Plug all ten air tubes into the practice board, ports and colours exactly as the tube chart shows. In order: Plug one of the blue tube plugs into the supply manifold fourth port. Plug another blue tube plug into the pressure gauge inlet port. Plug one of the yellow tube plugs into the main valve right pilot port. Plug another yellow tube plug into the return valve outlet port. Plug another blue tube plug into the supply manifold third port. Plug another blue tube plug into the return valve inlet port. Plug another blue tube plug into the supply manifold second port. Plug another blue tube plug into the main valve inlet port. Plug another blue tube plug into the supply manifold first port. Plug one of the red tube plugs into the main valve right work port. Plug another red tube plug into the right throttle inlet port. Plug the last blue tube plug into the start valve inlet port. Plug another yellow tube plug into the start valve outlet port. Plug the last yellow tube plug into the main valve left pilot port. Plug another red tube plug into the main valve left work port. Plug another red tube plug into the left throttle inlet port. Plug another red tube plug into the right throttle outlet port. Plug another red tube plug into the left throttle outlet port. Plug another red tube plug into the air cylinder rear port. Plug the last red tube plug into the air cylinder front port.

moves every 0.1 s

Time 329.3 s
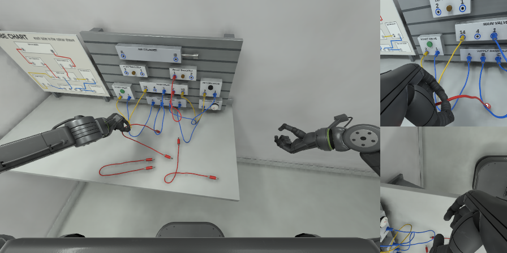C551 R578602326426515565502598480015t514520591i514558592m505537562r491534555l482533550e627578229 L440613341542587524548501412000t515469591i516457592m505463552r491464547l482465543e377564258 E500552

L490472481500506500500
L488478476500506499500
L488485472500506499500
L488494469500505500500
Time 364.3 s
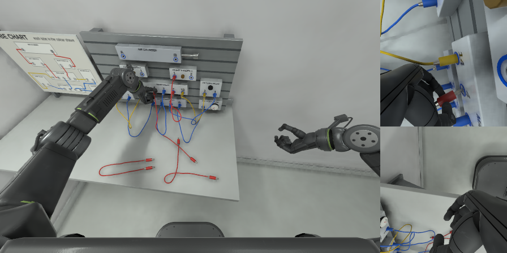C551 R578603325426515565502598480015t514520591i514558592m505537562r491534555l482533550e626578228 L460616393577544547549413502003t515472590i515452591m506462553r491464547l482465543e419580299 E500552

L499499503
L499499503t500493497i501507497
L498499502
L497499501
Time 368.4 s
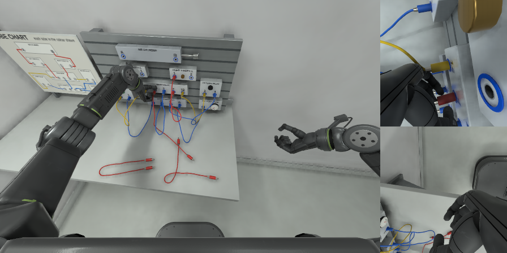C551 R578603326426515565502598480015t514520591i514558592m505537562r491534555l482533550e626578229 L458616397576544548549413502014t514479591i514442591m506462560r492466552l482467548e422579302 E500552

Lt500501499m499501503r500500502
Lr500500502l500500501
Lr500500502
Li500501500m500500502
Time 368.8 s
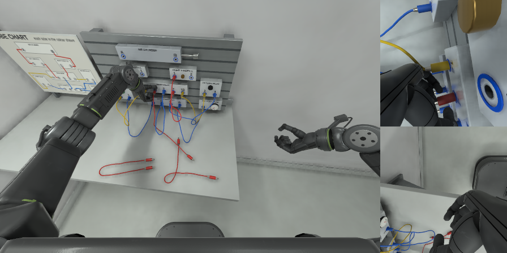C551 R578603326426515565502598480015t514520591i514558592m505537562r491534555l482533550e626578229 L458616397576544548549413502016t514480590i514439592m505464562r492466555l482467550e422579302 E500552

L496498496
L489494488
L483491477501501501500i500501500
L478488468502502502500i500501500m500500499e459504476
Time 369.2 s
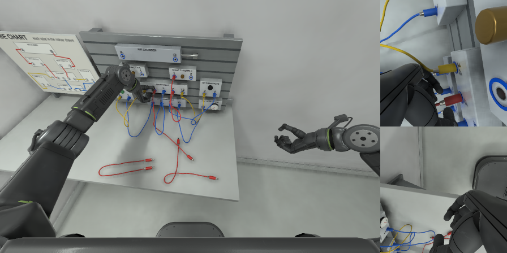C551 R578603325426515565502598480015t514520591i514558592m505537562r491534555l482533550e626578228 L455614393576544548549413502015t514480590i514441592m505464564r492466555l482467550e418579299 E500552

L477488458507506505500
L480489449515513512500i500501500
L488492444522520518500
L496495443528526522500
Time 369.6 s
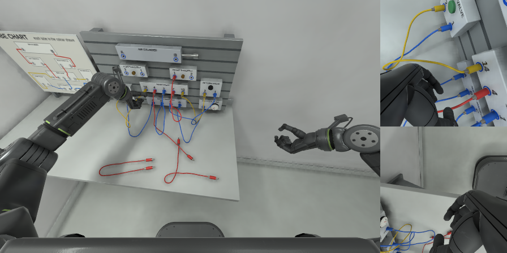C551 R578602325426515565502598480015t514520591i514558592m505537562r491534555l482533550e626578228 L450611378576547545560422480015t514480590i514441592m505464563r492466555l482467550e401581287 E500552

L506498447530531523500
L513501450530534524500
L520503454530535523500
L526505457528537523500
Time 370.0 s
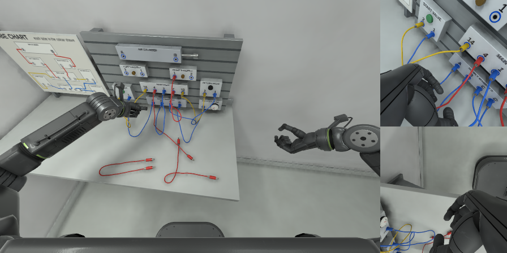C551 R578602326426515565502598480015t514520591i514558592m505537562r491534555l482533550e626578229 L454612363576554534562454436015t514480590i514442592m505464563r492466555l482467550e390581273 E500552

L531509459527539522500
L536512463525540521500e492497488
L540515466523541520500
L543518468520543519500
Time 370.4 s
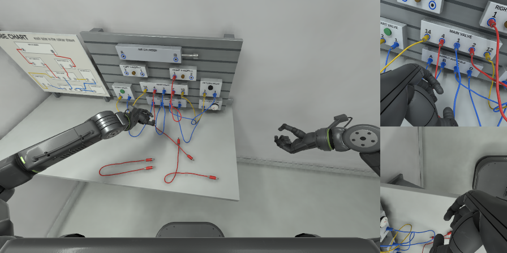C551 R578603326426515565502598480015t514520591i514558592m505537562r491534555l482533550e627578229 L466616350573566517533488406015t514480590i514442592m505464563r492466555l482467550e387581268 E500552

L546521470517544518500
L547524472515546517500
L548529475512547516500
L548532477508548515500
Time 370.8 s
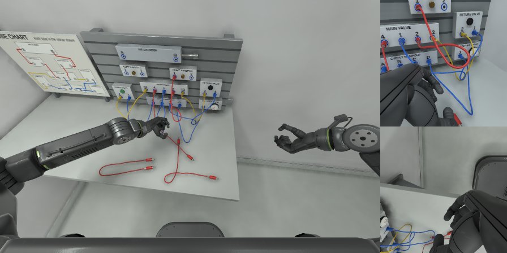C551 R578603326426515565502598480015t514520591i514558592m505537562r491534555l482533550e627578229 L481625341562578494483506402015t514480590i514442592m505464563r492466555l482467550e390580273 E500552

L546538479504548514500
L542545479501547512500
L532540483499539509500
L520526489498525505500
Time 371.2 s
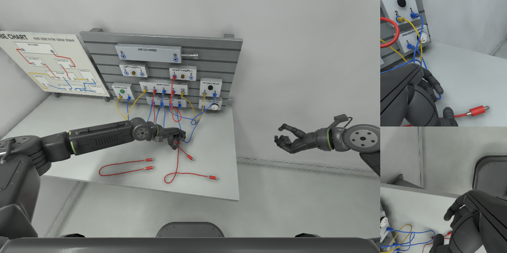C551 R578603325426515565502598480015t514520591i514558592m505537562r491534555l482533550e626578228 L493639333542585469438502421015t514480590i514442592m505464563r492466555l482467550e400579287 E500552

hold
hold
L500500498500501500500
hold
hold
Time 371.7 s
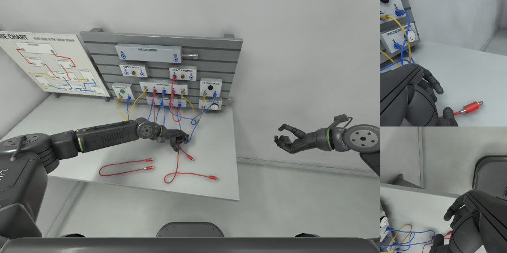C551 R578603325426515565502598480015t514520591i514558592m505537562r491534555l482533550e626578228 L494640333539585466433500425015t514480590i514442592m505464563r492466555l482467550e404580290 E500552

L506504493t500498500i500503500
L513509486i500502500e506502504
L517515482t500497499i501503499m500500498r500500498l500500498
L518518482t499500500i500501500m500499500r500500501l500500501
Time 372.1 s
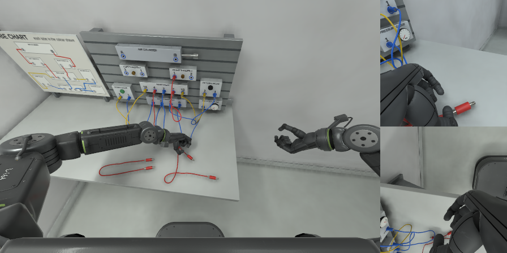C551 R578603325426515565502598480015t514520591i514558592m505537562r491534555l482533550e626578228 L498644329539586466433500425011t514477590i515444591m505464562r492466554l482467549e405580290 E500552

L514522485t500498499i500503499m500500499r500500499l500500499
L510523489500500499500t500500501i500500501m500500501r500500501l500500501
L505521494t500499500i500502500
L503517496i500499500
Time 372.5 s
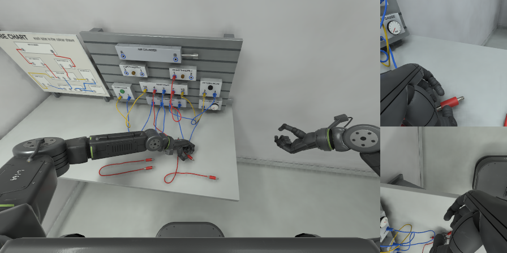C551 R578603325426515565502598480015t514520591i514558592m505537562r491534555l482533550e626578228 L502651326539585465433501425010t514477590i515445592m505464562r492466555l482467550e408584290 E500552

L501511498
hold
hold
hold
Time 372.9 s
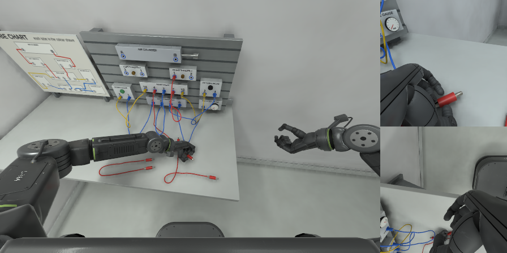C551 R578603325426515565502598480015t514520591i514558592m505537562r491534555l482533550e626578228 L502653326540585466433501425010t514476590i515444591m505464562r492466555l482467550e409586290 E500552

Li500501500
hold
Lt500500501
Lt500496500i500505500
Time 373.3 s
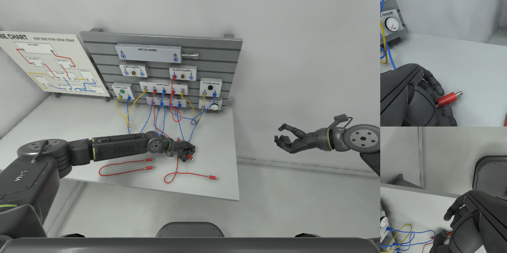C551 R578603325426515565502598480015t514520591i514558592m505537562r491534555l482533550e626578228 L502653326539585466433501425009t514476590i515445591m505464562r492466555l482467550e409586290 E500552

hold
Lt500496500i500505500
Li500505500
Lt500503500i500503500
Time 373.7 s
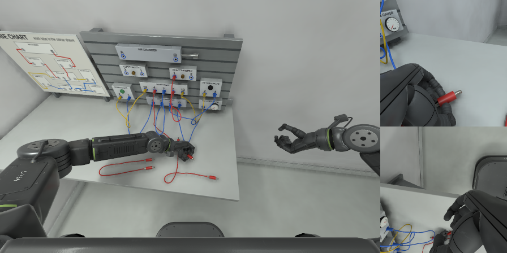C551 R578603325426515565502598480015t514520591i514558592m505537562r491534555l482533550e626578228 L502653326539585466433501425004t514473591i515450592m505464562r492466555l482467550e409586290 E500552

Lt501498498i501505497m500500499
Lt501491495i502510494m500500498r500500498l501500498
Lt501487494i502511493m500500497
Lt501493498i501507497m500500497r500500497
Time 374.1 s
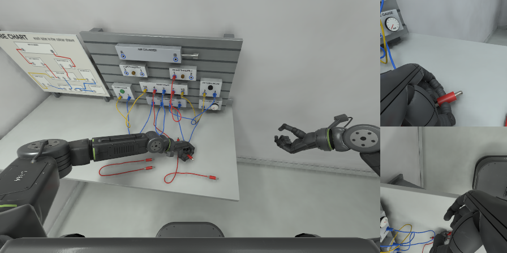C551 R578602325426515565502598480015t514520591i514558592m505537562r491534555l482533550e626578228 L502653326539585466433501425002t514472589i516452591m505464560r492466554l482467548e409586290 E500552

Li501506498m500500497l501500498
L500496499m500500497r500500498
L500492499i501507497r500500498l500500498
L500486499m500500497r500500498l500500498
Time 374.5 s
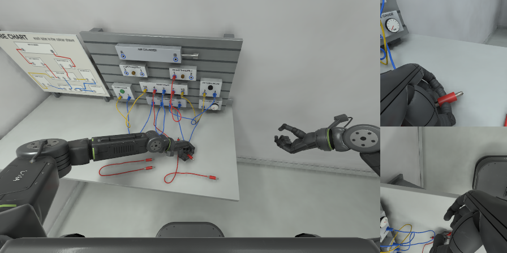C551 R578603325426515565502598480015t514520591i514558592m505537562r491534555l482533550e626578228 L502652326539585466433501425002t515472590i516452592m505464556r492466551l483467546e409586290 E500552

L499481499
L499483499t501493497m500500498r500500498l500500498
L500488499
Lm500499499r500499498l500499499
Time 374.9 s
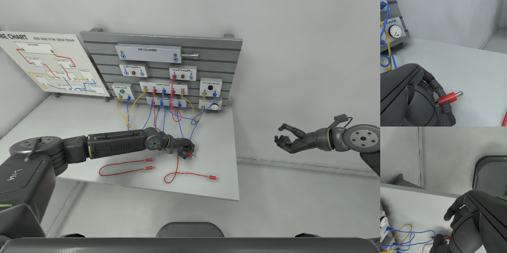C551 R578602325426515565502598480015t514520591i514558592m505537562r491534555l482533550e626578228 L502647326540585466434501425002t515472590i515452592m505464554r492466549l482467544e407584291 E500552

L500498499
hold
hold
L486494494492492499500m500499499r500499499l500499499
L472489488485483498500
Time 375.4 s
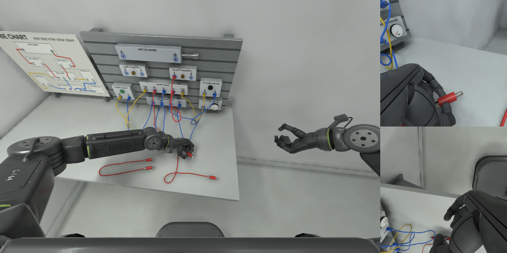C551 R578603325426515565502598480015t514520591i514558592m505537562r491534555l482533550e626578228 L500646325541584464436498423003t515472590i515452592m505462553r492465548l482466543e407583290 E500552

L460484486479476497500e464485476
L455481486478474496500t501491496i502509495r499499499
L455478489477473495500t501490496i502510494
L455477493477473495500t501488495i502511493
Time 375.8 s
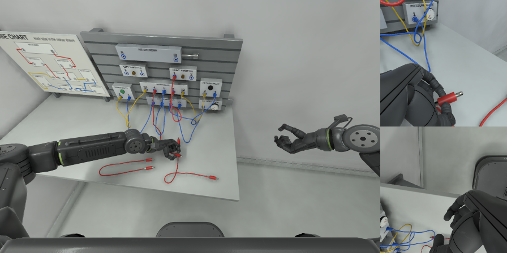C551 R578603325426515565502598480015t514520591i514558592m505537562r491534555l482533550e626578228 L487640321556572459461480410003t514472590i515452592m505462552r491464547l482465543e395579282 E500552

L455475497477472495500t501487494i502513492
L454474500477472494500t502486493i503514491
L455472504477472494500t503485492
L455472507478473494500i502515491
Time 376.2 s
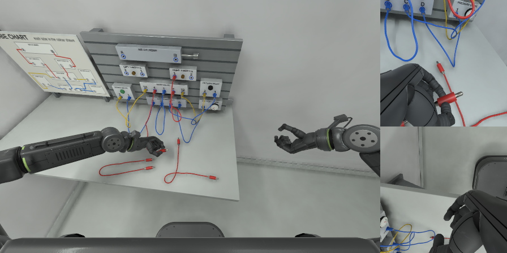C551 R578603326426515565502598480015t514520591i514558592m505537562r491534555l482533550e626578229 L473631322573558463488458410002t514472590i515452592m505462552r491464547l482465543e385572271 E500552

L457471511478473493500
L459471515479472493500
L461470520479472493500
L463470525479472493500t502487494i503513492
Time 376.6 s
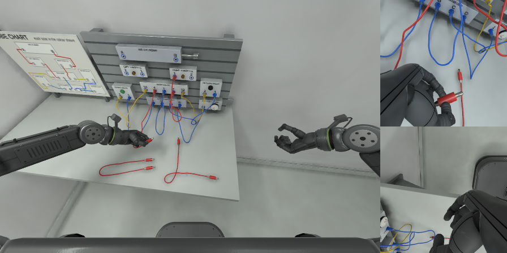C551 R578603326426515565502598480015t514520591i514558592m505537562r491534555l482533550e627578229 L460621328586544476510438422002t515472590i516453592m505462552r491464547l482465543e380566263 E500552

L465470529479472492500t501491496i501509495
L467470533479471492500t501490496i502510494
L470471536480471492500t501488495i502512493
L474471540480471492500t502486494i503513492e503489512
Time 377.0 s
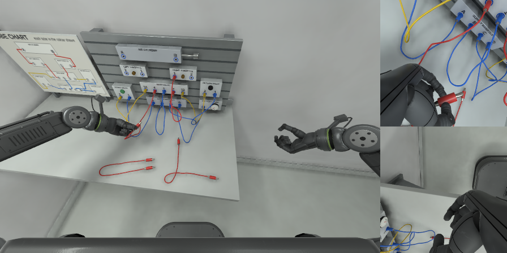C551 R578603326426515565502598480015t514520591i514558592m505537562r491534555l482533550e627578229 L450612339594533496525420445002t514472590i517452592m505462552r491464547l482465543e379562262 E500552

L479472545481471492500t502485492i502514490e506491518
L484473549481471491500t503484492i502515490
L489475552482472491500
L493478553483473492500
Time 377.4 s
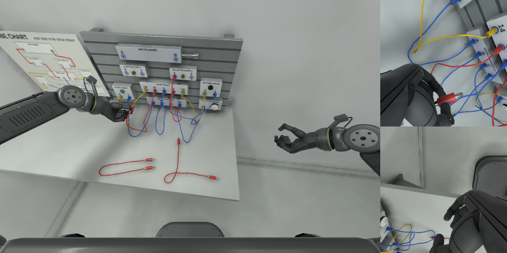C551 R578602326426515565502598480015t514520591i514558592m505537562r491534555l482533550e627578229 L444603356595525520530409473002t513471590i515452592m505462552r491464547l482465543e381559269 E500552

L496481550485476493500
L499485546488479494500
L502487543491483495500
L504488542494488497500
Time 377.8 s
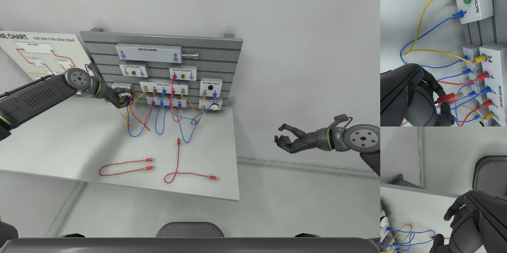C551 R578602325426515565502598480015t514520591i514558592m505537562r491534555l482533550e627578228 L444598372590522538527404492002t513471590i515452592m505462552r491464547l482465543e387559279 E500552

L507490543496492498500
L509492543498495499500
L510493543
L511494540500498500500e538496535
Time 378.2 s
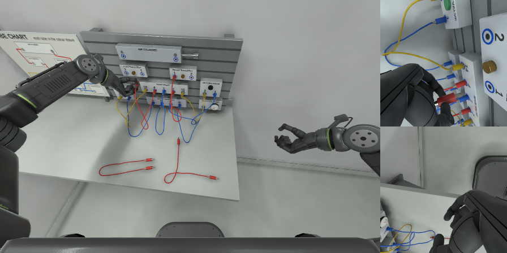C551 R578602325426515565502598480015t514520591i514558592m505537562r491534555l482533550e627578228 L446595386588522542526403497002t513471590i515452592m505462552r491464547l482465543e397559290 E500552

L508495528
hold
hold
Lt503487493i503513492
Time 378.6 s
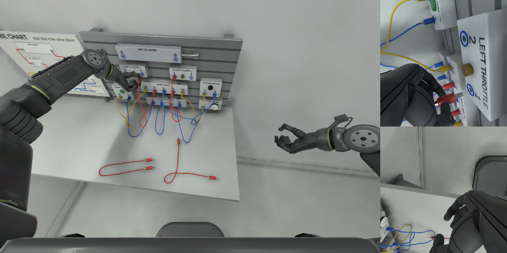C551 R578603325426515565502598480015t514520591i514558592m505537562r491534555l482533550e626578228 L447594392588522543526403497002t513471590i515452592m505462552r491464547l482465543e403558296 E500552

Lt502491496i502509495
Lt502493497i502508496
hold
hold
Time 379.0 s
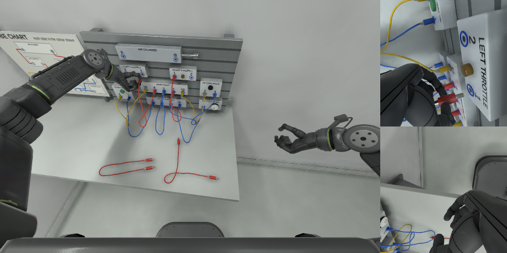C551 R578603325426515565502598480015t514520591i514558592m505537562r491534555l482533550e626578228 L448595392588522543526403497002t514472590i517452592m505462552r491464547l482465543e404558296 E500552

hold
L501499502495499500500
L501499504491498500500
L502498506
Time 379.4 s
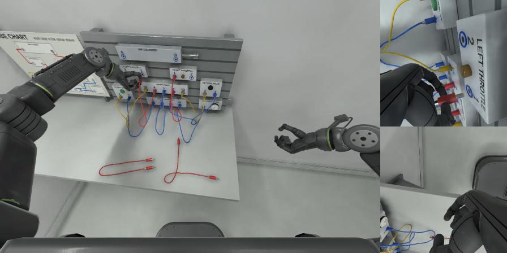C551 R578602325426515565502598480015t514520591i514558592m505537562r491534555l482533550e627578228 L448595393587525542526403503002t514472590i517452592m505462552r491464547l482465543e406558298 E500552

L501499505495499500500
L500499503
hold
hold
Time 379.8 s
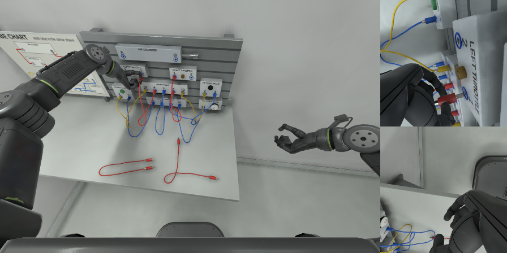C551 R578603325426515565502598480015t514520591i514558592m505537562r491534555l482533550e626578228 L448595394587526542526404506002t514472590i517452592m505462552r491464547l482465543e409557300 E500552

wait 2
L500500499
L499501500
L499500501
L499500502
L500499502
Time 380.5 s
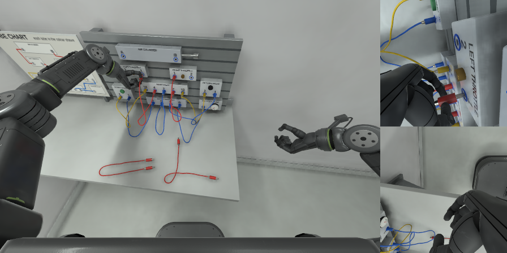C551 R578602325426515565502598480015t514520591i514558592m505537562r491534555l482533550e626578228 L448595395587526542526404506002t514472590i517452592m505462552r491464547l482465543e410557301 E500552

L500499502
L499498501
L498497501
L497497500
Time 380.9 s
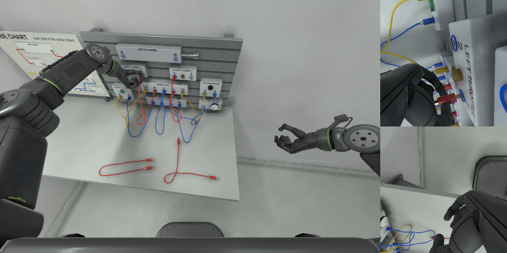C551 R578602325426515565502598480015t514520591i514558592m505537562r491534555l482533550e626578228 L448595396587526542526404506002t514472590i517452592m505462552r491464547l482465543e411557302 E500552

L497497500t503492497i500509495
Lt502490496i500510494
Lt502488495i501512493
Lt502487494i503513492
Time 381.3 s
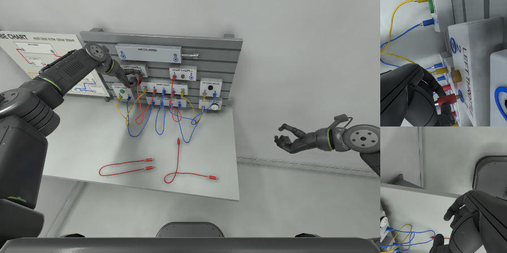C551 R578603325426515565502598480015t514520591i514558592m505537562r491534555l482533550e626578228 L447594396587526542526404506002t514472590i515452592m505462552r491464547l482465543e411557302 E500552

Lt502491496i502509495
Lt502490495i502510494
Lt502493497i502508496
L500499500t502489495i501512493
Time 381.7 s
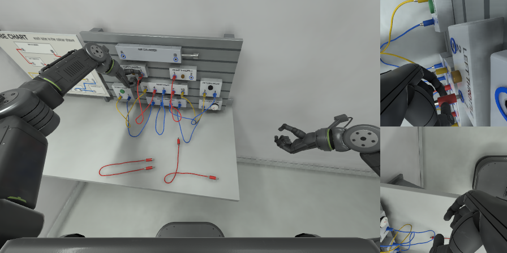C551 R578602325426515565502598480015t514520591i514558592m505537562r491534555l482533550e626578228 L447594396587526542526404506002t514472590i517452592m505462552r491464547l482465543e411557302 E500552

L500498502t503485492i501515490
L501498504t503483490i501517488
L501498505t504481489i502518487
L501498505t504480487i503520485
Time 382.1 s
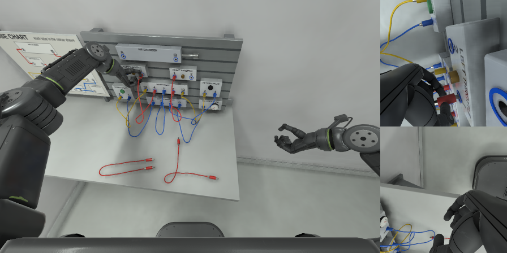C551 R578602325426515565502598480015t514520591i514558592m505537562r491534555l482533550e626578228 L447594397587526542526404506002t513471590i516452592m505462552r491464547l482465543e413557303 E500552

L501498505
L501498506t505480488
L501498507
L501498507
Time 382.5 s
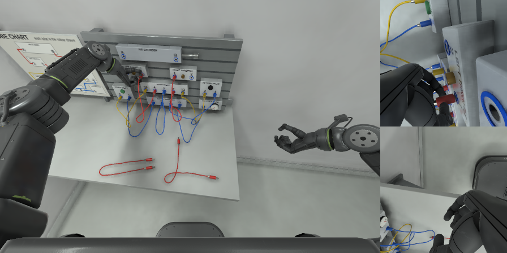C551 R578602326426515565502598480015t514520591i514558592m505537562r491534555l482533550e627578229 L447594399587526542526404506001t512471590i516452592m505462552r491464547l482465543e417557305 E500552

hold
hold
hold
hold
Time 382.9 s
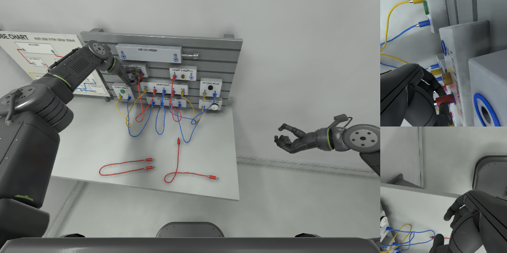C551 R578602326426515565502598480015t514520591i514558592m505537562r491534555l482533550e627578229 L447594399587526542526404506001t512470590i516452592m505462552r491464547l482465543e418557306 E500552

hold
L500498500t505482489i504519487
L500498497t505486493i503515491
Lt504489495i502513493
Lt503491496i502511494
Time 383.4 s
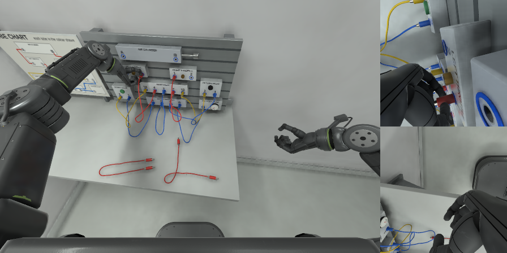C551 R578603326426515565502598480015t514520591i514558592m505537562r491534555l482533550e627578228 L447594398587526542526404506002t513471590i516452592m505462552r491464547l482465543e416557304 E500552

Lt503492496i502509495
Lt502493497i499508496
Lt502494498i498508496
Lt502495498i500507496
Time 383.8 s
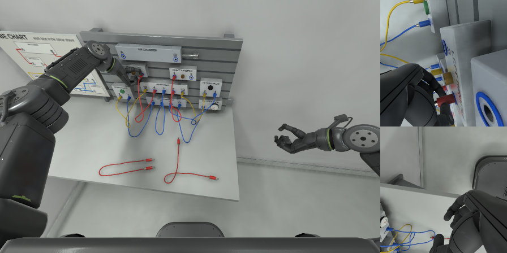C551 R578603325426515565502598480015t514520591i514558592m505537562r491534555l482533550e626578228 L447594398587526542526404506002t513472590i515452593m505462552r491464547l482465543e416556304 E500552

Li501507497
Lm500500501r500500501
Lt502495498m500501501
Li501506497l500500501
Lm500500501r500500501
Lt502498499i501503498m500500502r500500501
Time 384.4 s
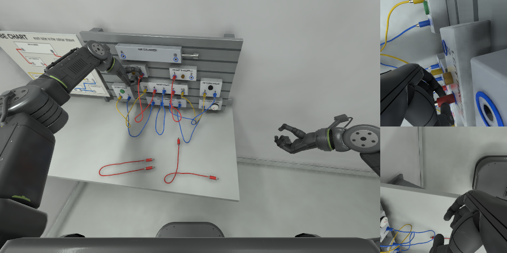C551 R578602325426515565502598480015t514520591i514558592m505537562r491534555l482533550e626578228 L447594398587526542526404506002t513472590i515451593m505463553r491464548l482465543e416556304 E500552

Lt501503500i500497499m500500505r500500501l501502503
Lt501507500i499492499m500500505r500501504l501502505
Lt501508501i499491499m500500505l500501503
Lt500505500m500500504l500500502
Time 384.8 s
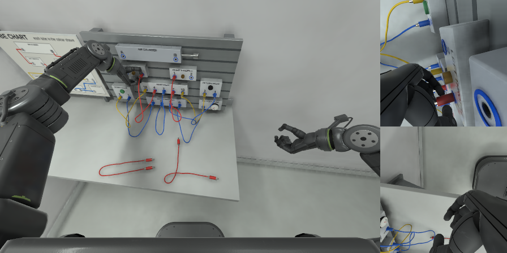C551 R578603325426515565502598480015t514520591i514558592m505537562r491534555l482533550e626578228 L447593398587526542526404506012t514477591i514444592m505463559r491465551l482467547e416556304 E500552

Li500498500m500501503r500500502l500500501
Lm500500501r500500503
Lm500500502r500500503l500500501
Lr500501504l501500501
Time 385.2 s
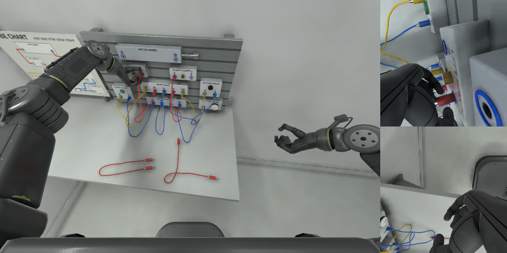C551 R578603325426515565502598480015t514520591i514558592m505537562r491534555l482533550e626578228 L447593398587526542526404506014t514479590i514442592m505463562r491465554l482467549e416556304 E500552

L499499497l501500501
L493498491m500500501r500501503
L486496483l500500501
L478493475
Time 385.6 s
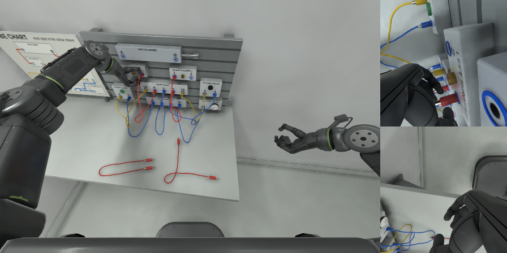C551 R578603325426515565502598480015t514520591i514558592m505537562r491534555l482533550e626578228 L446593396587526542526404506014t514479590i514442592m505463563r492467558l482467550e412556302 E500552

L473491469r500500499
L466491457r500499498
L462493444m500500499r500500498e444496450
L465498430e441496438
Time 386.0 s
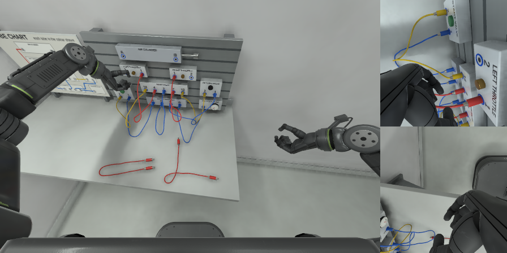C551 R578603325426515565502598480015t514520591i514558592m505537562r491534555l482533550e626578228 L436591384587526543526404505014t514479590i514442592m505463563r492466556l482467550e396556290 E500552

L473503421r500500499e445495430
L483508416
L491509416
L496508436
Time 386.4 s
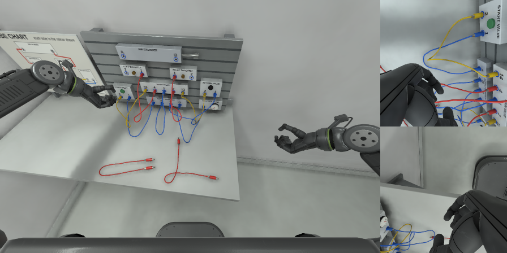C551 R578602325426515565502598480015t514520591i514558592m505537562r491534555l482533550e627578228 L429592360586526543526404505014t514479590i514442592m505463562r492466556l482467550e380554268 E500552

L499504462
hold
hold
hold
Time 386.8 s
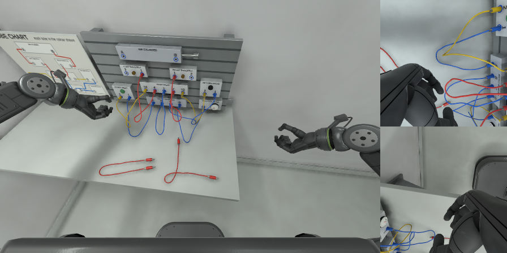C551 R578602326426515565502598480015t514520591i514558592m505537562r491534555l482533550e627578229 L429593350587526543526404506014t514479590i514442592m505463562r492466556l482467550e377554260 E500552

hold
hold
hold
hold
